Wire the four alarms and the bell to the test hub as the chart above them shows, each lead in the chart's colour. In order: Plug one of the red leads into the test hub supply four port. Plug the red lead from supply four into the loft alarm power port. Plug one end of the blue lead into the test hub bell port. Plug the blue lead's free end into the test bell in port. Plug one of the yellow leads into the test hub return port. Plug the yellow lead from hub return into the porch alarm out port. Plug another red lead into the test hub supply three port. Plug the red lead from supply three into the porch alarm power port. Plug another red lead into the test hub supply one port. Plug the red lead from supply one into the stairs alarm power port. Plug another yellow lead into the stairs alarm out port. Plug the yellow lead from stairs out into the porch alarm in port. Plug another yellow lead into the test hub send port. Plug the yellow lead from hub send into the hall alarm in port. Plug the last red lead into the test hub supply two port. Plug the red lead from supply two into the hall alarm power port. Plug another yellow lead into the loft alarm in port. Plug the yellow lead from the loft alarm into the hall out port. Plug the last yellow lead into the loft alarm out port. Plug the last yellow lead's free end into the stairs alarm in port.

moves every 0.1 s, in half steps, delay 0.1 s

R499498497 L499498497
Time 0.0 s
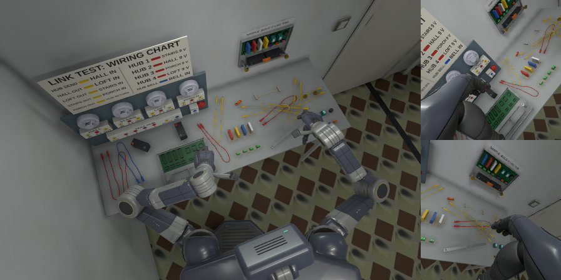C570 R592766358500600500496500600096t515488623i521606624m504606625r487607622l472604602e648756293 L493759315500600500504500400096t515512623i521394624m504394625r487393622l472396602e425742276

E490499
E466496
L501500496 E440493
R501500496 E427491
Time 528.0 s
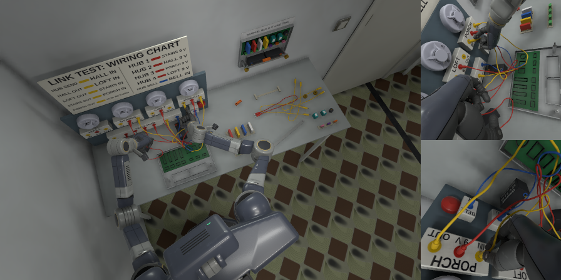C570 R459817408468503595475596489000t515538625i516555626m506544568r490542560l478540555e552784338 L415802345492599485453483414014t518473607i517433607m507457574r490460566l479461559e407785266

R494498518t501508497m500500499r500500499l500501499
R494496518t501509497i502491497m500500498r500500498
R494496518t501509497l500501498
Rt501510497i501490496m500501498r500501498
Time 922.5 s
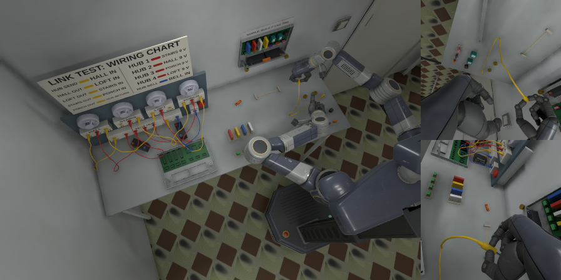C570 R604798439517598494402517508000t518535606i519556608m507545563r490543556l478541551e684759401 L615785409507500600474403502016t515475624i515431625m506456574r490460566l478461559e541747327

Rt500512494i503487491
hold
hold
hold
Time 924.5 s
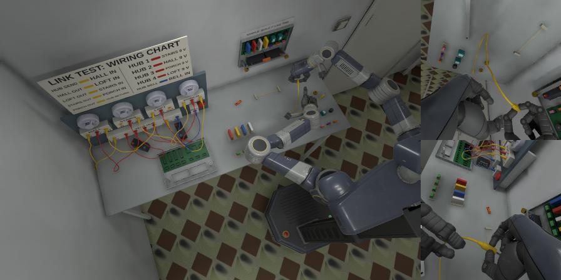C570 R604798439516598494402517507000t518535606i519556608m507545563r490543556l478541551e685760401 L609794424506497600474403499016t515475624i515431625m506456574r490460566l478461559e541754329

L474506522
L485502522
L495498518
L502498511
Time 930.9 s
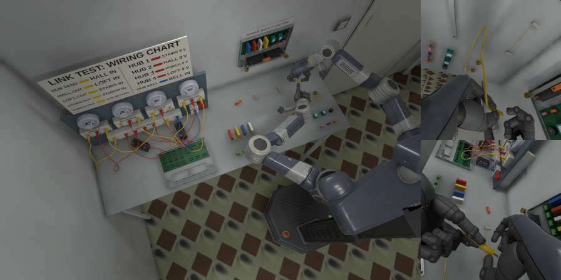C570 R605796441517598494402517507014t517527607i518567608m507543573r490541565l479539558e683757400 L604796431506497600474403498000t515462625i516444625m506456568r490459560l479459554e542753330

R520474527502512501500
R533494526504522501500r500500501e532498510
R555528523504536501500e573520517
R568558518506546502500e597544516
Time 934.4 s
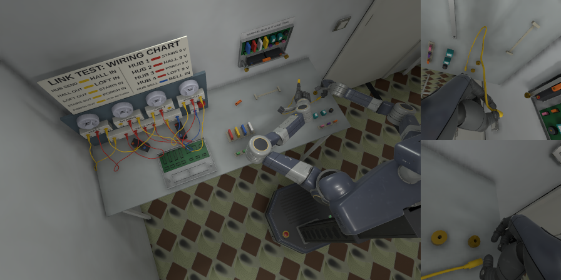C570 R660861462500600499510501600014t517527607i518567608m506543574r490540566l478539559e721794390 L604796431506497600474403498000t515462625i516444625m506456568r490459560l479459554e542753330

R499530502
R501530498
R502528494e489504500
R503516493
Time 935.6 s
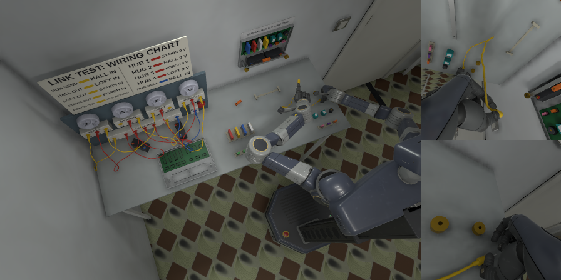C570 R664870457500600500516500599012t518528605i518567608m506543574r490540566l478539559e724800386 L604796431506497600474403498000t515462625i516444625m506456568r490459560l479459554e542753330

R516498480
R509484486e515492499
R502466494500496500500t500500501
R500462496500480500500t500502499
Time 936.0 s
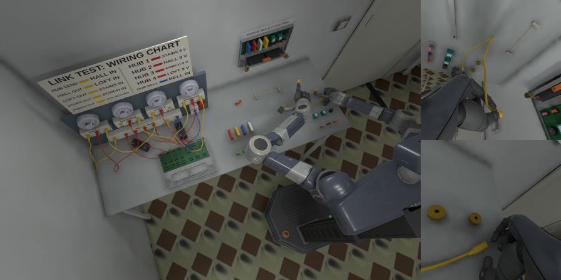C570 R667869454500600500516500599016t517524608i518567608m506543574r490540566l478539559e728800384 L604796431506497600474403499000t515462625i516444625m506456568r490459560l479459554e542753330

R500470494500464500500
R501478492500450500500t500502498
R502482490500440500500e543468499
R500486489500436500500e541458505
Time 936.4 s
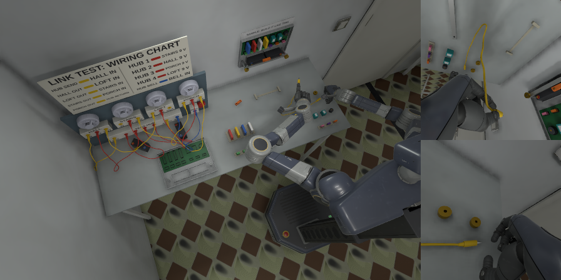C570 R667862453500600500491500600014t517526607i518567608m506543574r490540566l478539559e735796384 L604796431506497600474403498000t515462625i516444625m506456568r490459560l479459554e542753330

R499486491500438500500
R499488491499450502500
R500492494499464502500
R500494496500480500500
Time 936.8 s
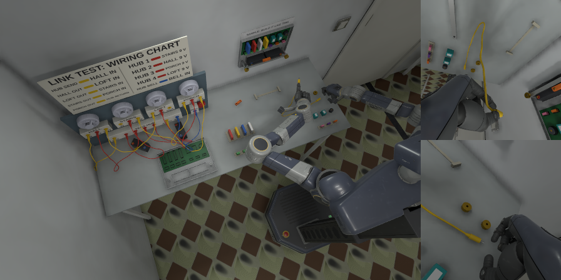C570 R667859451500600500446500584013t517527606i518567608m506543574r490540566l478539559e743786385 L604796431506497600474403498000t515462625i516444625m506456568r490459560l479459554e542753330

hold
hold
hold
hold
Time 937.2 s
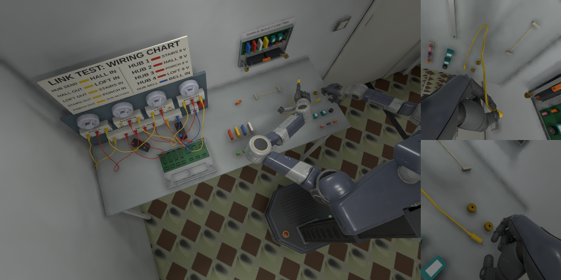C570 R667859451500600500441500581013t517527606i518567608m506543574r490540566l478539559e743786385 L604796431506497600474403498000t515462625i516444625m506456568r490459560l479459554e542753330

hold
hold
R500500496
hold
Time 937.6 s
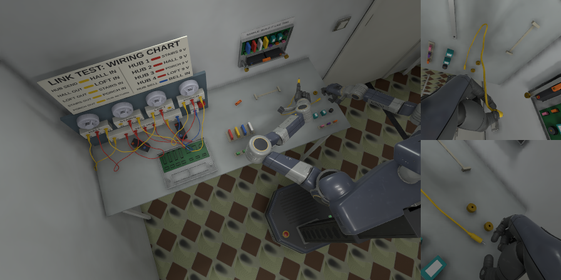C570 R667859451500600500442500581013t517527606i518567608m506543574r490540566l478539559e743786385 L604796431506497600474403498000t515462625i516444625m506456568r490459560l479459554e542753330

hold
hold
hold
R496504500504492500500
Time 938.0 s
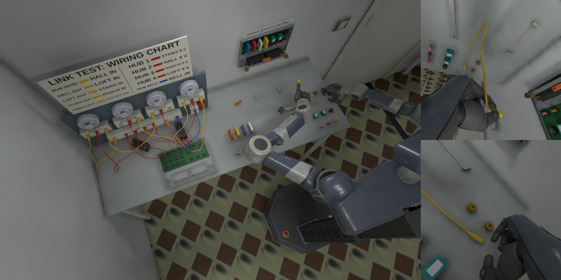C570 R667859451500600500442500581013t517527606i518567608m506543574r490540566l478539559e743786385 L604796431506497600474403498000t515462625i516444625m506456568r490459560l479459554e542753330

R489508502509482499500
R481514504515470499500e488500508
R477522504522460500500e487494512
R474524505523458500500
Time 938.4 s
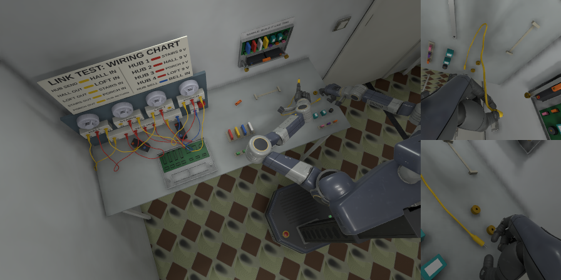C570 R664862452500600509428494570014t517527606i518567608m506543574r490540566l478539559e742786386 L604796431506497600474403498000t515462625i516444625m506456568r490459560l479459554e542753330

R479524505522464500500
R486528503515476499500
R494528500506488500500
R499522497
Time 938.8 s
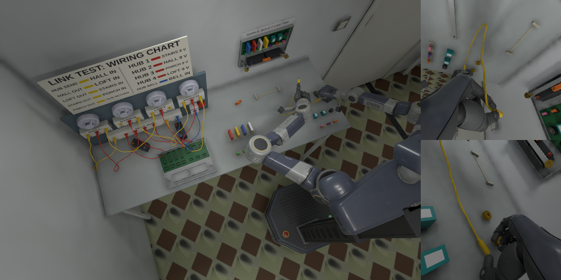C570 R659868454497598521415486550014t517527606i518567608m506543574r490540566l478539559e738788387 L604796431506497600474403499000t515462625i516444625m506456568r490459560l479459554e542753330

R500514496502498501500
R499506497
hold
hold
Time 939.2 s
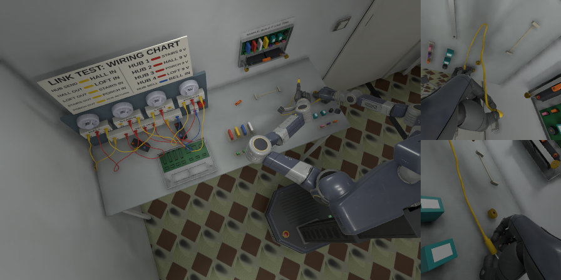C570 R659871454496597522414486549013t517527606i518567608m506543574r490540566l478539559e738790386 L604796431506497600474403498000t515462625i516444625m506456568r490459560l479459554e542753330

hold
Rt500504501i500494500
hold
Ri500494500
Rt501502500i501494499
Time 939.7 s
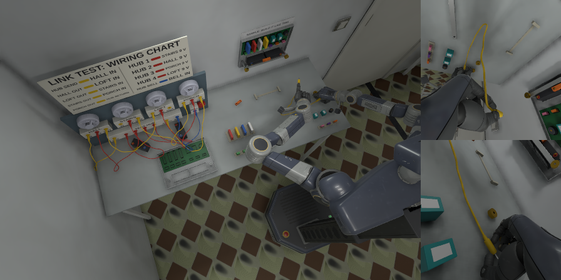C570 R659871454496597522414486549007t517531606i518562608m506543574r490540566l478539559e737790386 L604796431506497600474403498000t515462625i516444625m506456568r490459560l479459554e542753330

Ri501494499
Rt501502500i501494500
Rt500503500i500495500
Rt500503499i500497498m500500499r500500499
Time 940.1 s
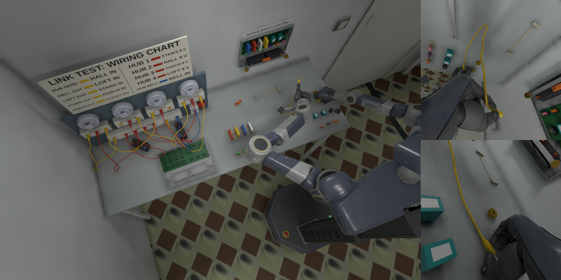C570 R659871454496597522414486549003t517532606i519557609m506543574r490540566l478539559e738790386 L604796431506497600474403498000t515462625i516444625m506456568r490459560l479459554e542753330

Rt501508496i501493495m501500497r500500497l500500498
Rt502512493i503489492l501500497
R499496497i502490494m500500497r500500497
R499490497t501512494i501488494m500500497r500500497l501501497
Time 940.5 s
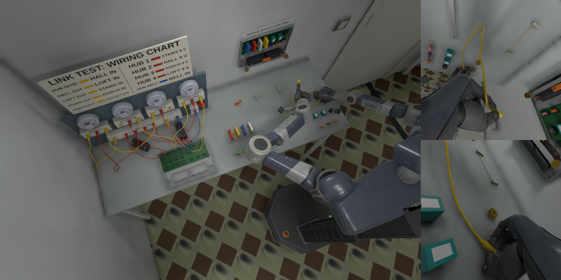C570 R659871454496598522414486549000t517534605i522555607m507543571r490540563l479539557e737790386 L604796431506497600474403499000t515462625i516444625m506456568r490459560l479459554e542753330

R500476496t501508497i498492497m500500497r500500497
R498460495t502504498i500495498m500500497r500500497l500500498e508468514
R494442493i500495497m500500497r500500497l500500498 L499492497
R493426491t502505497m500500497l500500498 L495484496
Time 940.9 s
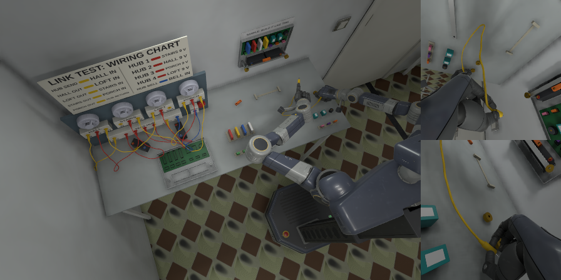C570 R659863454496597522414485549000t518534606i519556608m506543567r490540559l479540554e740784388 L604795431506497600474403498000t515462625i516444625m506456568r490459560l479459554e542753330

R493412491m500500497r500501497l500501498 L479474492498492499500
R492402493e515446512 L457468488496484499500
R492396493e512438513 L448474484496480499500
R494392493i501494497m500501499r499501499l500501499e512440509 L450486485496480499500
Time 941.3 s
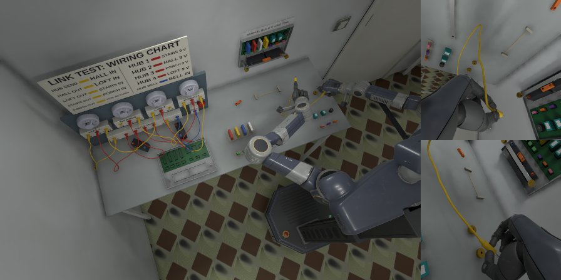C570 R657842453496597522414485549000t518534606i519556608m506543564r491541557l479541552e745772390 L596790429496499600474404498000t515462625i516444625m506456568r490459560l479459554e540748326

R494392493e508442507 L465494491497486501500
R494390493m500501499r499501499e507444505
R492392493498498499500m500501499r500502499e500444506 L499500497500498500500
R486398491495494496500e491444512
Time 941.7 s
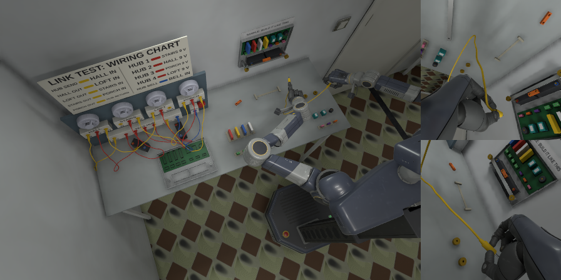C570 R656821452496597522414486549001t518534606i519556608m506544563r490542556l478542551e747762390 L591789428490500599474403498000t515462625i516444625m506456568r490459560l479459554e540747325

R470406484489484489500e469450520
R452416475481470482500e442458533
R436426467476460478500t500507496i501493496e418464541
R429434462473456475500t500506497i501494497e393470545
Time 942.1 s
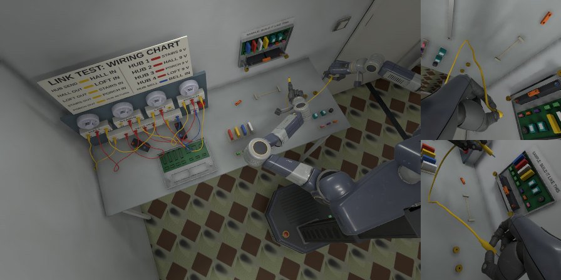C570 R647800447505599510405502531001t518534606i519556608m506545563r490543556l478542551e736749396 L592789428489500599474403498000t515462625i516444625m506456568r490459560l479459554e540747325

R438446466476460478500t500505497e397470533
R459462473482472485500t501505497e419480520
R479478483490484492500i501495497 L501498496
R495490492497494497500
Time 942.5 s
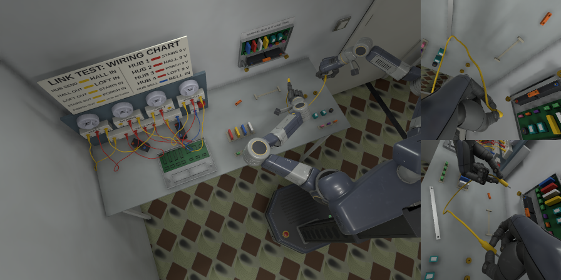C570 R636791441516599499402517507001t517534606i519556608m506545563r490543556l478542551e719744401 L591789428489500599474404498000t515462625i516444625m506456568r490459560l479459554e540747325

hold
hold
hold
hold
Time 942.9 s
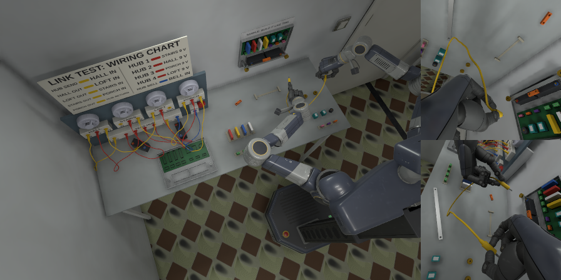C570 R637791441517599499402517507001t518534606i519556608m506545563r490543556l478542551e719744401 L591789428490500599474403498000t515462625i516444625m506456568r490459560l479459554e540747325

hold
R501502498
hold
hold
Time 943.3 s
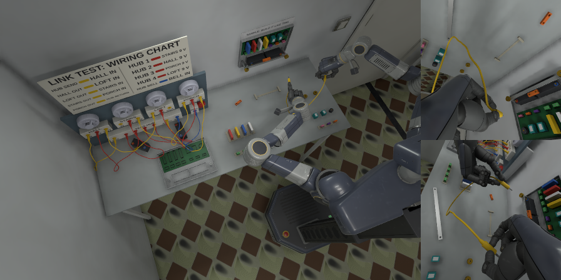C570 R637791441517599499402517507001t518534606i519556608m506545563r490543556l478542551e719744401 L591789428490500599474403498000t515462625i516444625m506456568r490459560l479459554e540747325

hold
hold
B500502500
B500506500
R501498496 B500513500
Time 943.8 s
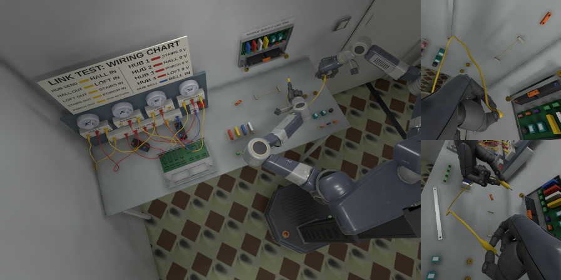C570 R636791441517599499402517507001t518534606i519556608m506545563r490543556l478542551e719744401 L591789428489500599474403498000t515462625i516444625m506456568r490459560l479459554e539747325

B500520500
B500527501
B500533501
B500538501
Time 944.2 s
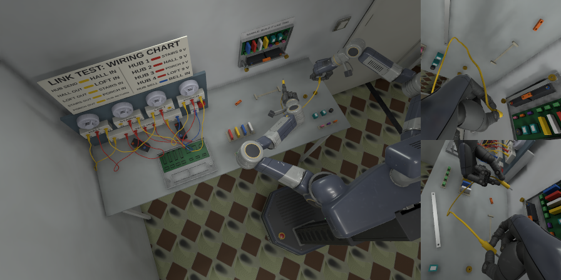C570 R627791437517599498402517507001t518534606i519556608m506545563r490543556l478542551e711744398 L582789425489500599474403498000t515462625i516444625m506456568r490459560l479459554e532747322

B500543500
B500549500
B500554501
B500557501
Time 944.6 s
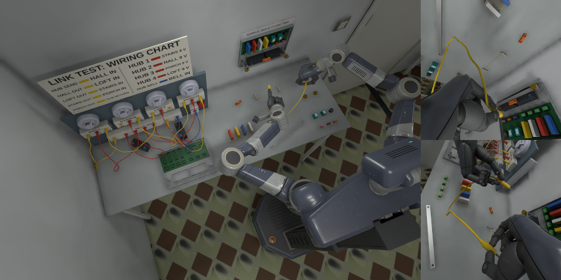C570 R609791430517599499402517507001t518534606i519556608m506545563r490543556l478542551e693744392 L563789418489500599474403498000t515462625i516444625m506456568r490459560l479459554e514747315

B501560501
B501563501
B500566501
B500567501
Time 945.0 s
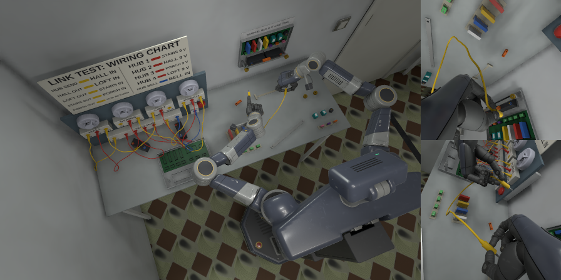C570 R579791419517599499402517506001t518534606i519556608m506545563r490543556l478542551e661744380 L533789406489500599474403497000t515462625i516444625m506456568r490459560l479459554e482747302

B500567501
B500567501
B500567501
B500565501
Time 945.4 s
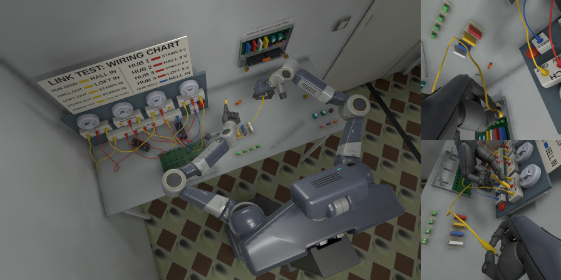C570 R550791408517599499402517506001t518534606i519556608m506545563r490543556l478542551e633744369 L505789395489500599474403497000t515462625i516444625m506456568r490459560l479459554e454747291

B500563501
B500561501
B500557501
B500553501
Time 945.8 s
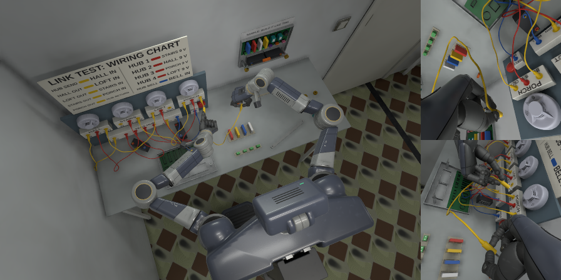C570 R524791398517599499402517506001t518534606i519556608m506545563r490543556l478542551e607744359 L479789385488500599474404497000t515462625i516444625m506456568r490459560l479459554e429747281

B500548501
B500543501
B500538501
B500533500
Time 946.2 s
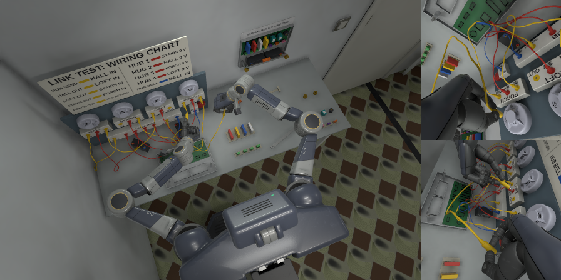C570 R505791390517598499402517505001t518534606i519556608m506545563r490543556l478542551e589744352 L460789377488500599474404497000t515462625i516444625m506456568r490459560l479459554e410747273

B500526500
B500519500
B500513501
hold
